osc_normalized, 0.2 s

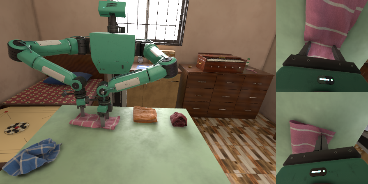R 452 -150 795, 0 0 -100, -95 -31 0, 2. L 517 3 794, 0 -1 -100, -100 9 0, 75. Base. Camera 1265 176 1320, -92 2 -40, 0 100 4

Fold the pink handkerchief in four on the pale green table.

[0.006, 0.004, -0.004, 0.000, 0.000, 0.000, 1.00, 0.000, 0.000, 0.000, 0.000, 0.000, 0.000, -0.36, 0.000, 0.000, 0.000]
